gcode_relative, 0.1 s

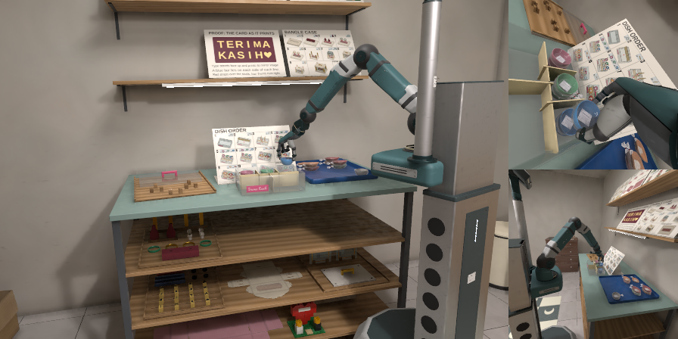R 653 204 133, 1 -4 -100, 93 37 0, 39, tips 15 10 125, 15 84 126, 7 44 65. Base. Camera -766 1222 466, 84 -49 -22, -51 -86 -3

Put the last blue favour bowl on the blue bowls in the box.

G91 G1 X0.0 Y0.0 Z0.0 A0.0 B0.0 C0.0 S24.4
